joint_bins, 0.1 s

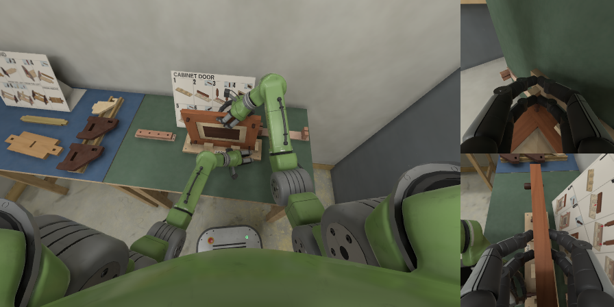R joints -4 -2 54 63 80 -121 71, 563 -11 242, 17 63 -76, 97 -24 2, 16, tips 19 -10 144, 18 21 148, -18 22 148, -18 -10 143. L joints -23 -9 22 74 65 -63 -68, 468 -129 50, 28 -76 -58, 14 63 -76, 0, tips 19 6 147, 18 -6 148, -18 -6 146, -18 7 146. Torso joints 787. Base. Head -5 62. Camera 94 -5 815, 47 -4 -88, -8 -100 0

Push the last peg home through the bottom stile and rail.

128 128 128 128 128 128 128 1 128 128 128 128 128 128 128 128 128 128 128 128 128 130 128 127 128 128 128 0 128 129 127 128 127 128 128 128 128 128 128 128 128 128 128 128 128 128
